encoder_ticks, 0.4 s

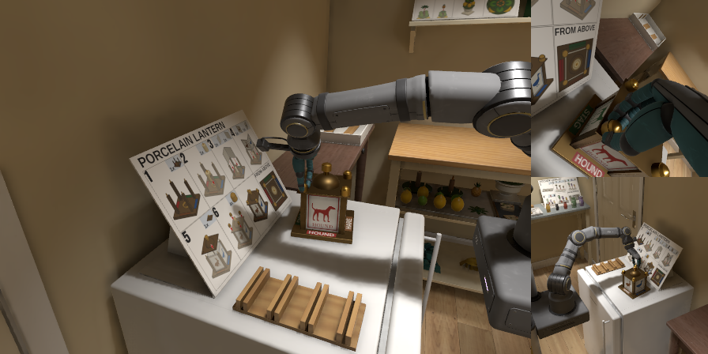R joints -48 52 -53 69 2 75 91, 561 55 132, 0 0 -100, 12 -99 0, 13, tips 12 25 104, 18 51 105, 3 51 105. Torso joints 542. Base. Camera 343 727 459, 39 -83 -40, -91 -41 -3
1501,2634,1446,2828,2069,2903,3083,13,12,25,104,18,51,105,3,51,105,542,0,0,2048

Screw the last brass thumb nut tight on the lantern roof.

1626,2757,1455,2571,2154,3167,3280,0,15,42,99,17,40,101,3,44,102,543,0,0,2048
